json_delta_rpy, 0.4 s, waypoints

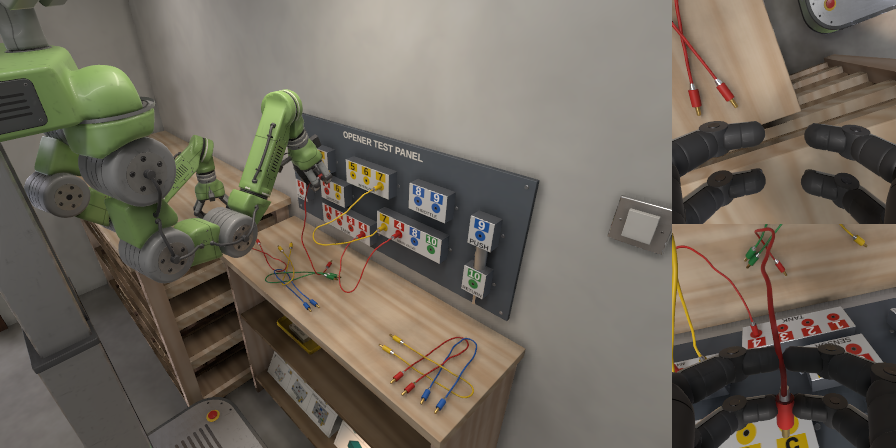R 551 -84 331, 39 9 -92, 12 98 15, 0, tips 19 -8 130, 18 7 130, -18 12 130, -18 -11 130. L 390 291 130, 0 0 -100, -93 36 0, 25, tips 18 20 131, 18 -20 131, -18 -20 131, -18 20 131. Base. Camera -58 -906 805, 54 67 -51, 75 -65 -6

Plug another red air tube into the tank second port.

{"right": {"position": {"x": 14.0, "y": -16.1, "z": 110.3}, "rotation": {"roll": 12.6, "pitch": -11.0, "yaw": -17.2}, "grip": 0.01, "thumb": {"thumb_x": -0.1, "thumb_y": 9.5, "thumb_z": -5.8}, "index": {"index_x": 0.0, "index_y": -15.5, "index_z": -10.1}, "middle": {"middle_x": 0.0, "middle_y": -14.4, "middle_z": -8.2}, "ring": {"ring_x": 0.0, "ring_y": 14.1, "ring_z": -8.0}}, "left": {"position": {"x": 0.9, "y": 0.0, "z": -0.4}, "grip": 0.19, "thumb": {"thumb_x": 0.0, "thumb_y": 0.1, "thumb_z": 0.0}, "index": {"index_x": 0.0, "index_y": -0.1, "index_z": -0.1}, "middle": {"middle_x": 0.0, "middle_y": 0.1, "middle_z": -0.1}, "ring": {"ring_x": 0.0, "ring_y": 0.1, "ring_z": -0.1}}, "base": {"forward": -0.1, "left": 0.2, "turn_left": 0.0}}
